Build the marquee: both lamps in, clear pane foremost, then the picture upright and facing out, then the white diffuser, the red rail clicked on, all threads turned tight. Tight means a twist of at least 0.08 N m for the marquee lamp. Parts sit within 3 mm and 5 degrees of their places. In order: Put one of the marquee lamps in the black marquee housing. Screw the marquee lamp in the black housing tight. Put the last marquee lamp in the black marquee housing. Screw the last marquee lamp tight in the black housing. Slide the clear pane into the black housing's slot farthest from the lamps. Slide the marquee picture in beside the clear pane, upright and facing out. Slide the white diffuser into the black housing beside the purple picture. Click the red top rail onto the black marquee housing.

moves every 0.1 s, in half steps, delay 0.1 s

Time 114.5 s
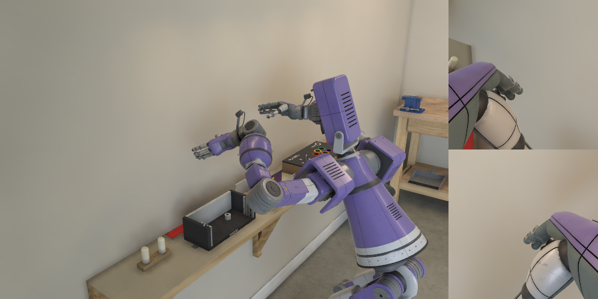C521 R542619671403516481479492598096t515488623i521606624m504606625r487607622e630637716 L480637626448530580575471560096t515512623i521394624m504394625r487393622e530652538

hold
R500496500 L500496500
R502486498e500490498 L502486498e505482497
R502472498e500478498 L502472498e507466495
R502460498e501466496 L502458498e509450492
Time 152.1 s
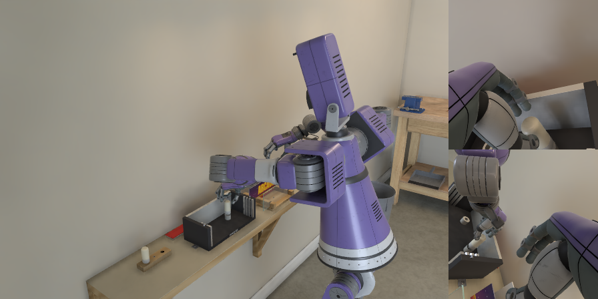C521 R552670661465593514408469476044t515517624i524576625m506576625r490540566e664628664 L499709640481597517598520495034t515478624i523429625m506428625r490460566e500643570

L500504502518410486500
L500516502515432491500
L500528500507460495500e529524521
L500518500504482497500e513508512
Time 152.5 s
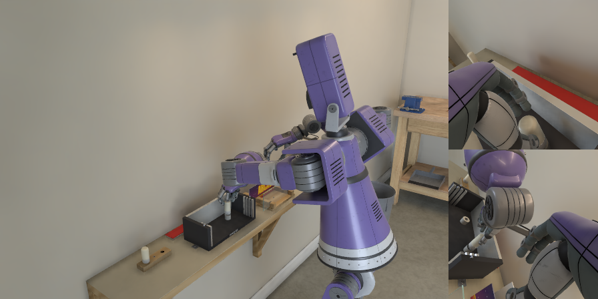C521 R552670661465593514408469476044t515517624i524576625m506576625r490540566e664628664 L499711640480597516585508552034t515478624i523429625m506428625r490460566e509649578

hold
hold
hold
hold
Lt500497500i500504500m500503500
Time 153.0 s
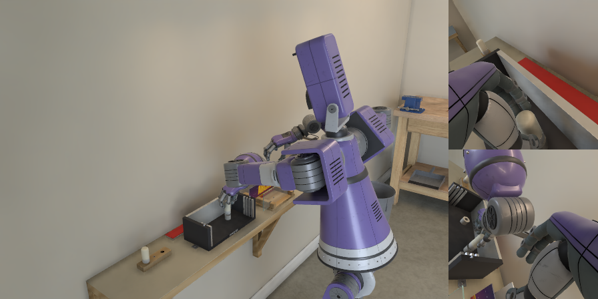C521 R552670661465593514408469476044t515517624i524576625m506576625r490540566e664628664 L499713640480597517582507556034t515478624i523429625m506428625r490460566e509649578

Lt500496500i500505500m500504500
Lt500496500i500505500
Lt500496500i500505500m500504500
Lt500497500i500505500m500504500
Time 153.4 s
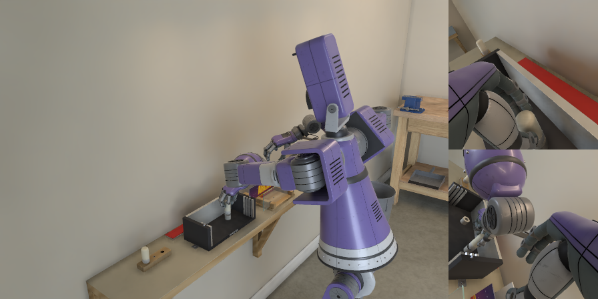C521 R552670661465593514408469476044t515517624i524576625m506576625r490540566e664628664 L499713640480597517582507556025t515474624i523434626m506433625r490460566e509649578

Lt500501500i500503500m500504500
Li500500499m500504500
Lm500504500
Lt500498500i500503500m500499500
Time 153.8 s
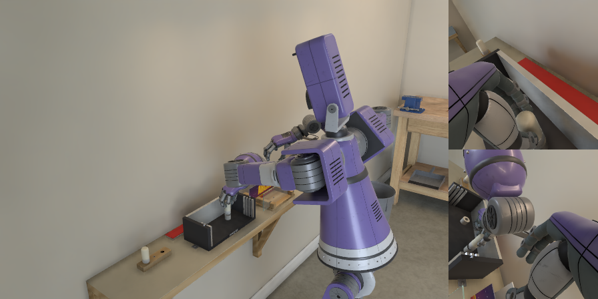C521 R552670661465593514408469476044t515517624i524576625m506576625r490540566e664628664 L499713640480597516582507556024t515475624i524435625m506437625r490460566e509649578

Lt500493499i500505499m500501499r500500499
L500500502498508502500t500492499i500506499m500502499r500500497
L500500502495528505500m500504499
L498500500489552508500i499506499r500500497
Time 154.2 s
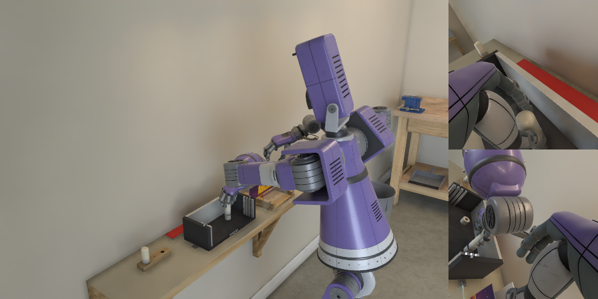C521 R552670661465593514408469476044t515517624i524576625m506576625r490540566e664628664 L499713640480597517587510548021t515472624i524436626m506436625r490460564e508649577

L498500500484578513500t501494498r500500497e459470469
L498500500481594516500t501493498
L500500500479600518500t501491498i499506498m500504498r500500497e452452454
L500502500479602516500t501490498i499507498m500505498e452464444
